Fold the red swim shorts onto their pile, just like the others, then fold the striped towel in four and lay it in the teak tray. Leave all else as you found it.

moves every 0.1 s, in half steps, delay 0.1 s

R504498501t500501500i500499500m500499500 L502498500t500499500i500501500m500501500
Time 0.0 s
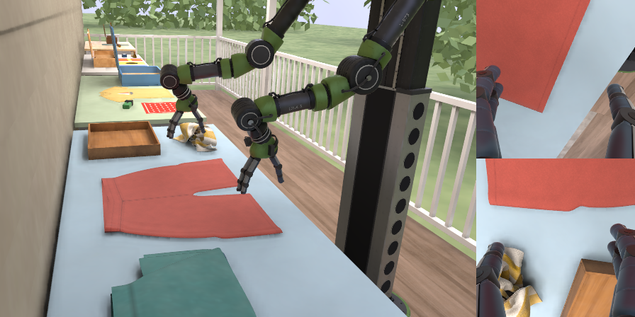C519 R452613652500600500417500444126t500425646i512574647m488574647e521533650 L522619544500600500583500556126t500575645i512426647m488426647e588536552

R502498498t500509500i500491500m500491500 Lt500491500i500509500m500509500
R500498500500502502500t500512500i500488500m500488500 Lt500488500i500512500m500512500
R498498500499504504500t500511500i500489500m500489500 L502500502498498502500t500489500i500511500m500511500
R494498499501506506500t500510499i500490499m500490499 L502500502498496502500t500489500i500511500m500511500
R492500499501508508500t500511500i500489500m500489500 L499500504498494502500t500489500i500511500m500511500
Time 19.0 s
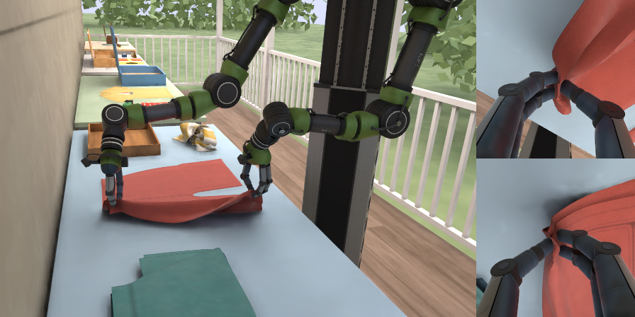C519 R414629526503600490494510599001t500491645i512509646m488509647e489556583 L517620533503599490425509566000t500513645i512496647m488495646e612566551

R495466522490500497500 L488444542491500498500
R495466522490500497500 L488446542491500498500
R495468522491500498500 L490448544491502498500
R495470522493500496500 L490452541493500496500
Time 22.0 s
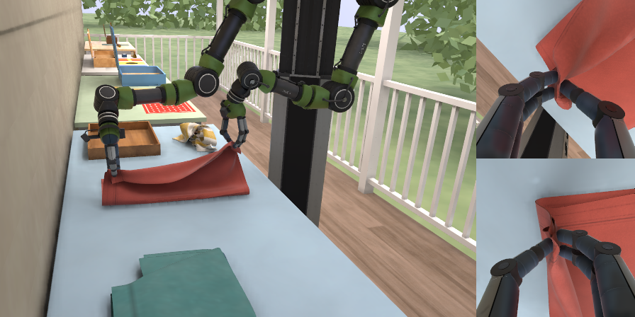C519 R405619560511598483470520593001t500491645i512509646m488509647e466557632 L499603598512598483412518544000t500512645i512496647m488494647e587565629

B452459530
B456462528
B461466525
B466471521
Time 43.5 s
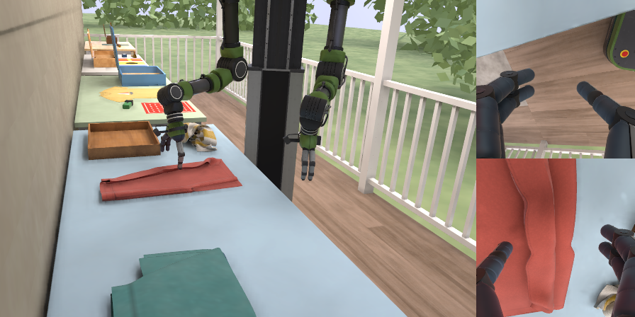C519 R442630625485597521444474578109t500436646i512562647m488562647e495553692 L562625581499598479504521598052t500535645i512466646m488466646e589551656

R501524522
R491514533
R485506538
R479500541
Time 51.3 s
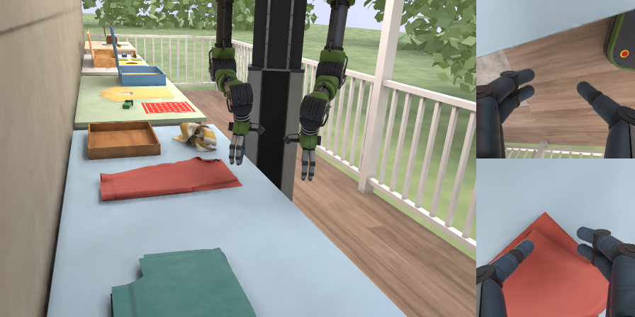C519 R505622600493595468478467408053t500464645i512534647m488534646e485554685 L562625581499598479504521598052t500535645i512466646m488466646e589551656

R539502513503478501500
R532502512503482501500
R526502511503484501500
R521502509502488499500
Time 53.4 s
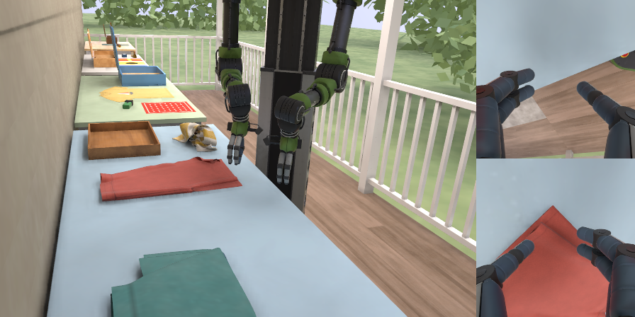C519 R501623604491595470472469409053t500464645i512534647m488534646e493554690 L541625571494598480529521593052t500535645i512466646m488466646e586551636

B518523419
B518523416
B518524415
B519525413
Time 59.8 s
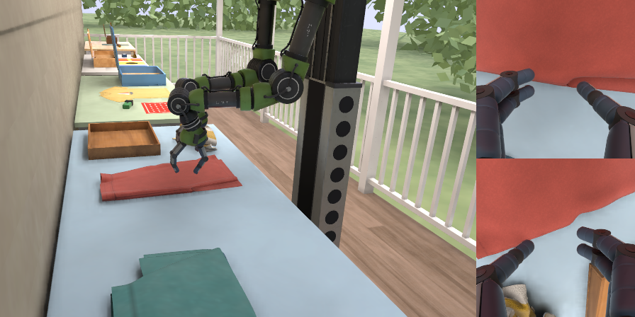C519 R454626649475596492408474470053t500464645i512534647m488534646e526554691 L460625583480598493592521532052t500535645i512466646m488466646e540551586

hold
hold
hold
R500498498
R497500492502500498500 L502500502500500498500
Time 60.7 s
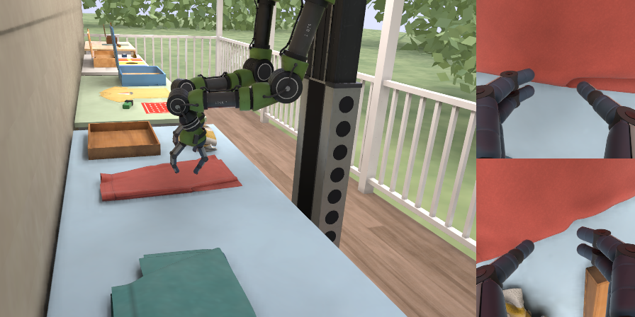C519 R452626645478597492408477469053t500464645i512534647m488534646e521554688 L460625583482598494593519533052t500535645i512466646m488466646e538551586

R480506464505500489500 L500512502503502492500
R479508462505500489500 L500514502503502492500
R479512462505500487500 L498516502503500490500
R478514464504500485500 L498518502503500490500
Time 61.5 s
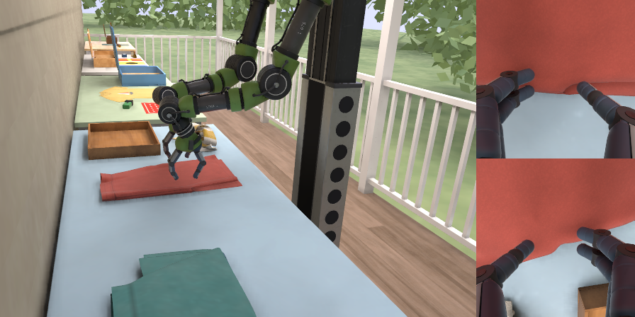C519 R445631635492600497405491469053t500464645i512534647m488534646e504550677 L459631584492600498594508532052t500535645i512466646m488466646e530548585

R488532483504500487500 L502532500503500490500
R493530489503500492500 L502528500503500492500
R497522494503500494500 L502520502501500494500
R500516498502500496500 L502514502502500496500
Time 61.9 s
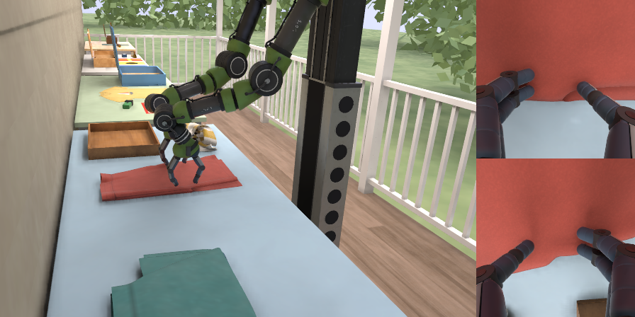C519 R443637632499600500405499468053t500464645i512534647m488534646e494546670 L459637584499600500595501532052t500535645i512466646m488466646e522545584

R502508500
hold
hold
hold
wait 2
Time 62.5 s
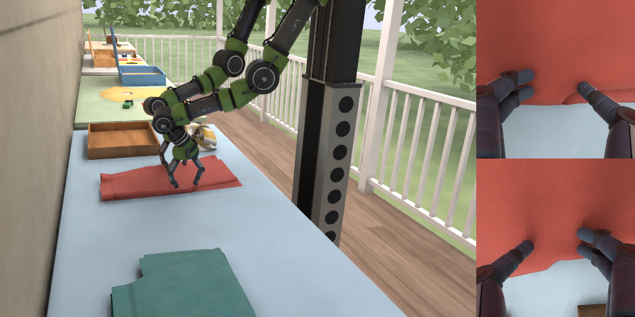C519 R443638632500600500405500468053t500464645i512534647m488534646e492545669 L459638584500600500595500532052t500535645i512466646m488466646e520544584

hold
hold
L502498502
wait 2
R502500500 L502500502
R502502500 L502504502
R502504500 L502506500
R502506502 L502506500
R502506502 L500506500
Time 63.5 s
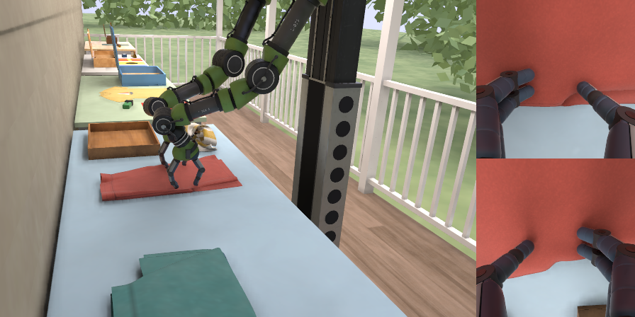C519 R443638632500600500405500468053t500464645i512534647m488534646e492545669 L459638584500600500595500532052t500535645i512466646m488466646e520544584

R502506502 L500506500500500500500
R502506502 L502508500
L502508502
L502508502t500500501i500499501
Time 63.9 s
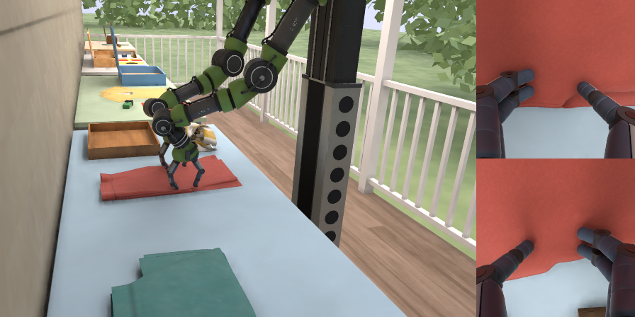C519 R443639632500600500405500468053t500464645i512534647m488534646e491545669 L459640584500600500595500532052t500536645i512467646m488466646e519543584

L502508502m500499501
hold
Li500498501
R500502500
Rt500500501 Lm500498501
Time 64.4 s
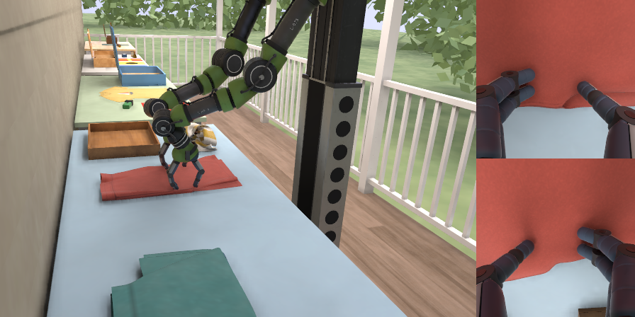C519 R443639632500600500405500468053t500464645i512535647m488534646e491544668 L459640584500600500595500532052t500536646i512467646m488467646e518543584

Li500497501
Lt500499500
Lm500497501
Rt500505500i500496500m500496501 Lt500495500i500503500m500503500
Ri500495500m500495500 L502506502i500505500m500505500
Rt500506499 Lt500495500
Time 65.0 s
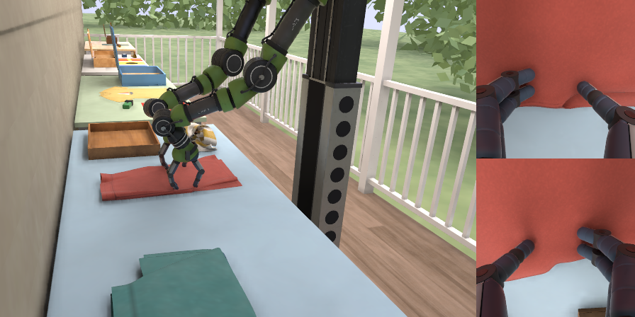C519 R443640632500600500405500468052t500465646i512534647m488534647e491544668 L459640584500600500595501532051t500535646i512467647m488467647e518543584

R502504502t500506500i500495500m500495500 L504504501t500495500i500505500m500505500
Rt500506500i500495500m500495500 Lt500495500i500505500m500505500
Rt500505500i500495500m500495500 Lt500495500i500505500m500505500
R502502502t500506500i500495500m500495500 Lt500495500i500505500m500505500
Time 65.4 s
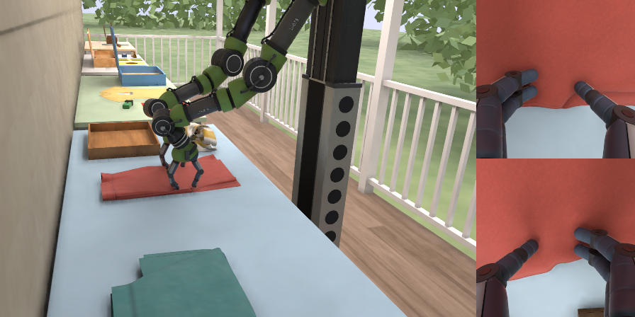C519 R443640632500600500405500468042t500470646i512530647m488530647e491544668 L459640584500600500595501532043t500532646i512471647m488470647e518543584

Rt500506500i500495500m500495500 Lt500495500i500505500m500505500
Rt500506500i500495500m500495500 Lt500495500i500505500m500505500
R502504500t500506500i500495500m500494500 Lt500494500i500505500m500505500
Rt500506500i500495500m500494500 Lt500494500i500505500m500505500
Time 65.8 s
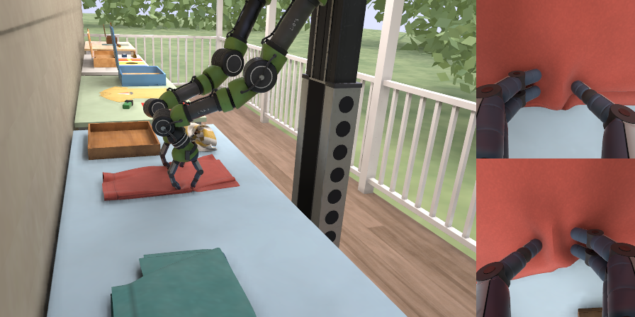C519 R443639632500600500405500468033t500475646i512526647m488525647e491544668 L459640584500600500595500532036t500528646i512475647m488474647e518543584

Rt500507500i500495500m500494500 Lt500494500i500505500m500505500
Rt500507500i500495500m500494500 Lt500494500i500505500m500505500
Rt500507499i500495500m500494500 Lt500494500i500506500m500506500
R502502502t500505499i500495500m500494499 L504506500t500494500i500506500m500506500
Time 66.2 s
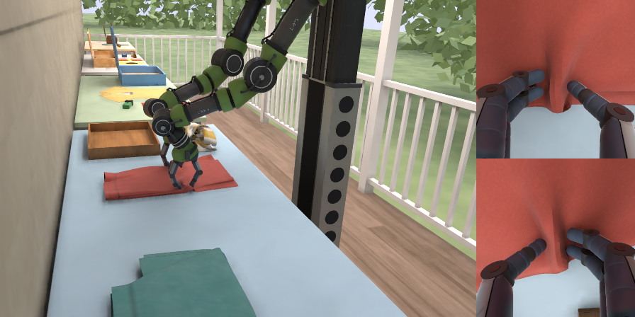C519 R443639632500600500405500468023t500481646i512522647m488520647e491544668 L459640584500600500595500532027t500522646i512479647m488478647e518543584

Rt500501499i500494500m500493499 Lt500494500i500506500m500506500
R502504502i500494500 Lt500494500i500506500m500506500
Ri500494500m500494500 Lt500499499i500507499m500506499
Ri500494500m500494500 L506504499i500507499m500507499
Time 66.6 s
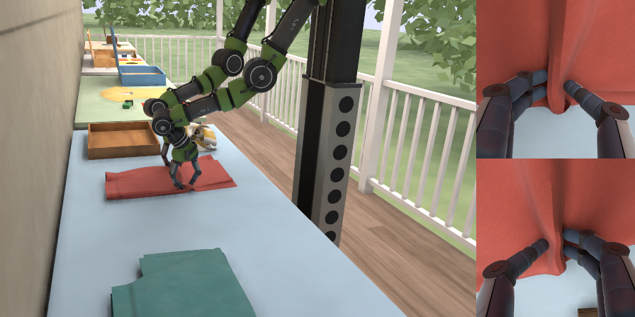C519 R443639632500600500405500468016t500482646i512516647m488515647e491544668 L458639584500600500595500532017t500518646i512484647m488483647e518543584

Ri500494500m500494500 Li500507499m500507499
Rt500501500i500493499m500493499
Rt500501500i500493499m500493499 L506506501i500506500m500506500
Ri500493499m500493499 Li500506500m500506500
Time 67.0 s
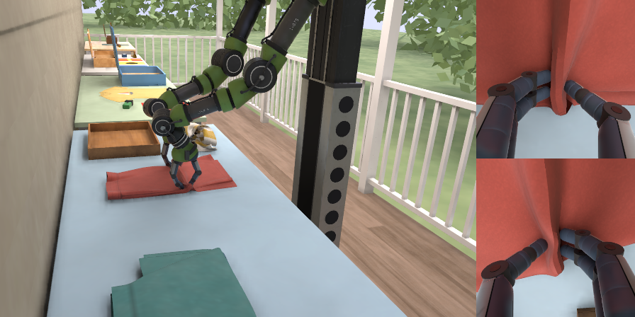C519 R443639632500600500405500468014t500481646i512513647m488512647e491544668 L458639584499600500595501532014t500519645i512488647m488488647e518543584

Rm500493499 Li500506499m500506499
R504504503i500498499m500498499 L508506501i500507499m500507499
Rt500515494i500489495m500488495 Li500507499m500507499
Rt500527486i500479489m500479489 Lt500499500i500502499m500507499
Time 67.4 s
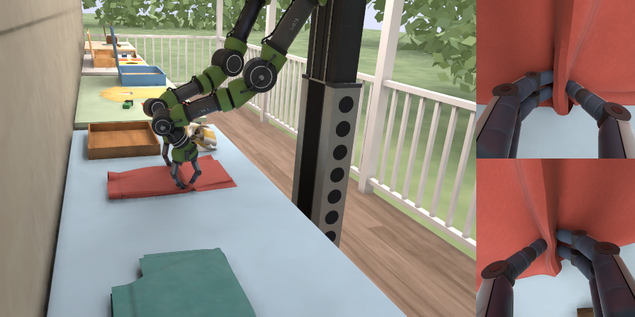C519 R443639632500600500405500468011t500481646i512510647m488509647e491544668 L458639584499600500595501532010t500519646i512492647m488492647e518543584

Rt500534479i500473485m500472484 Lt500492498i500507497m500507497
R504504502t500531481m500474485 Lt500479491i500517492m500516492
Rt500530482 Lt500468482i500525486m500525485
Lt500467481i500527484m500527484
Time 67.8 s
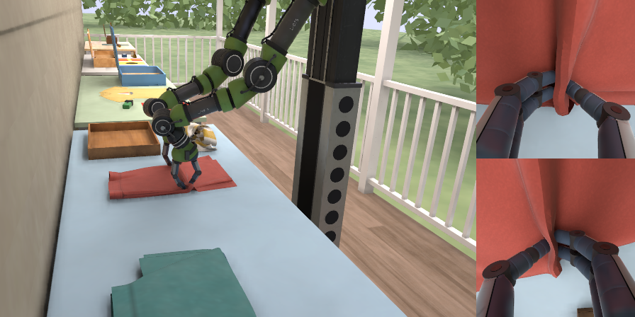C519 R443639632500600500405500468003t500486643i512506645m488506646e491544668 L458640584499600500595501532005t500516644i512495646m488494647e518543584

Lt500469482
Lt500470483
hold
L506506499
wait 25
R504500501500500500500 L508502499500500500500
R504496503498500502500 L508496499498500502500
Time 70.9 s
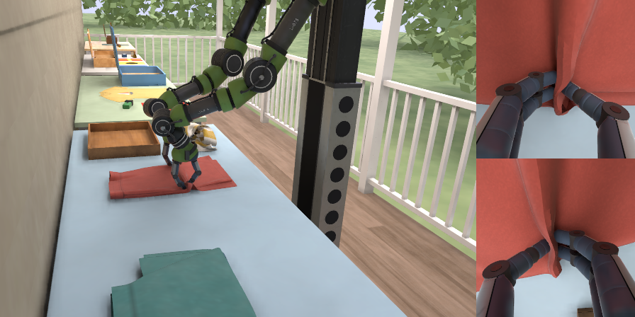C519 R443639632500600500405500469003t500486643i512506645m488506646e491544668 L458640584499600500595501532002t500514643i512495646m488495647e518543584

R504488503497500506500 L508488499497500506500
R504478503497500510500 L506476499497500508500
R504464501496500517500 L506464501496500515500
R506452501494500521500 L506452501494500519500
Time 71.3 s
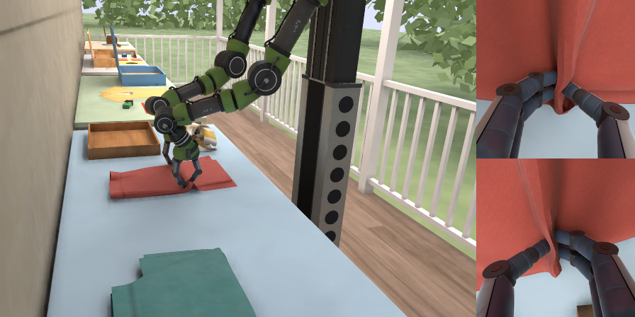C519 R443637632496600499405496469003t500486643i512506645m488506646e494546670 L459638584496600499595504532002t500515643i512496646m488495646e522545584

R504442502491500525500 L506442501491500523500
R504434502489500528500 L504434502489500528500
R502428502490500531500 L502428502489500529500
R502424500490500533500 L502424500490500533500
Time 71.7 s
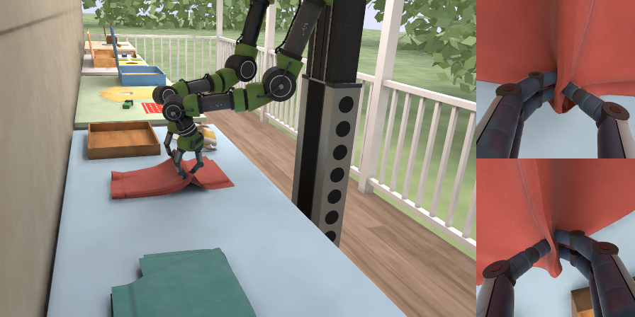C519 R443629632483598494407482469003t500487643i512506645m488506646e504550676 L459629584483598494593518531002t500514643i512495646m488495646e534550586

R500422500488500534500 L500422498488500534500
R498420498488498534500 L498420498488500536500
R498420498488500534500t500529483 L498420496488500534500t500471483
R496422497490500533500 L495422495488500534500
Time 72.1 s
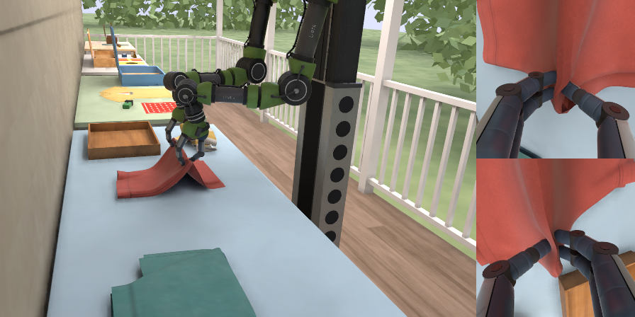C519 R442616631466593488412464470002t500487643i512506645m488507646e515553683 L458616584466593488588536530002t500514643i512495646m488495647e547553587

R495422493490500533500 L495422493490500533500
R493422489490500533500 L493424491490500533500
R490424487488500534500 L490424487490500533500
R488424485488500534500 L488424485488500532500
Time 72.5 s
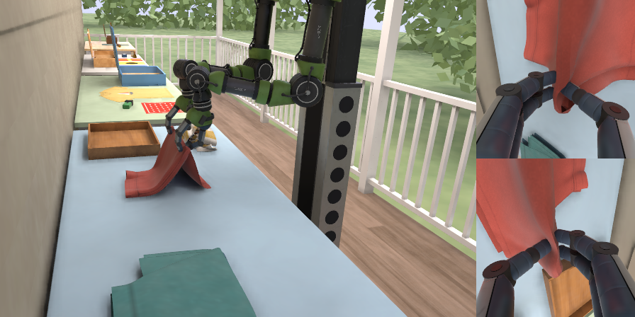C519 R441604630450585483420447473002t500487643i512506645m488507646e522554688 L457604583450585483580553527002t500514643i512495646m488495647e556554587

R488426485490500531500 L486424484489500529500
R486426482491500527500 L486426482489500528500
R483428480493500525500 L483426480491500525500
R481428476493500523500 L481428476493500523500
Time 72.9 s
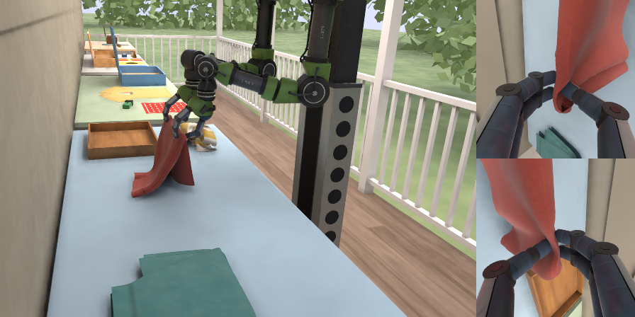C519 R438592627437574479429433476002t500487643i512506646m488507647e525554691 L454592580437575479571567524001t500513643i512495646m488494647e561554587

R479430474492500521500 L478430472492500521500
R476432471492500521500 L476432471492500521500
R474436467492500521500 L474436467492500521500
R469440461493500521500 L471442461492500519500
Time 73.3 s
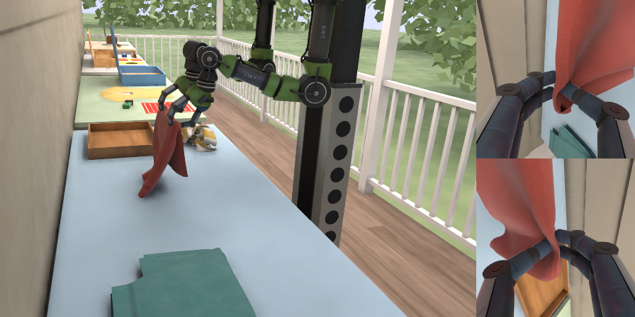C519 R434581623428566476438425479002t500488642i512507646m488507647e524554690 L450581576429566476563575521001t500513643i512495646m488494647e562554587

R466446456 L466448456
R464452452499500506500 L462452450
R461458446500500498500 L459458447500500500500
R459462445501500496500 L459462445
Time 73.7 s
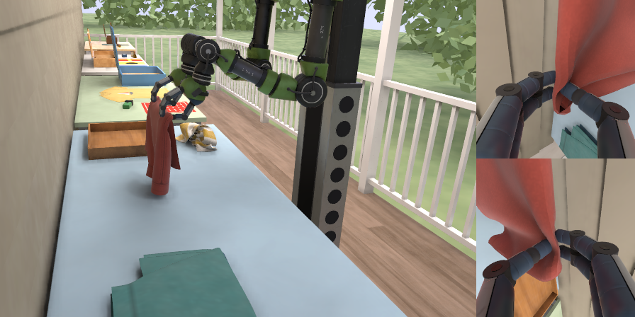C519 R429573616424560475443420481002t500488642i512507646m488507647e520554685 L444573569424560475557580519001t500513642i512495646m488494647e558554587

R459466443501500496500 L459466443501500496500
R459470443501500496500 L458468441501500496500
R458472441502500496500 L458472439502500496500
R458476441502500496500 L458476439502500496500
